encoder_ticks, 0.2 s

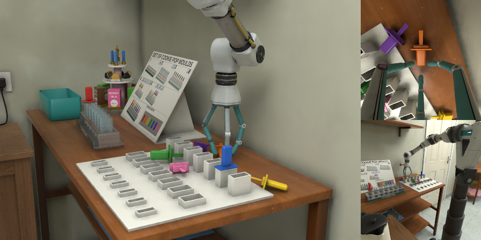R joints 53 85 -94 60 -70 53 -96, 336 -711 23, -1 0 -100, -42 -91 0, 43, tips 0 -27 199, 24 14 199, -24 14 199. Torso joints 526. Base. Camera -843 -681 419, 97 8 -25, 8 -100 0
2649,3015,976,2735,1248,2656,952,43,0,-27,199,24,14,199,-24,14,199,526,0,0,2048

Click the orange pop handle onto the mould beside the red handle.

2637,3006,972,2724,1260,2641,945,42,0,-28,200,24,14,200,-23,13,200,526,0,0,2048
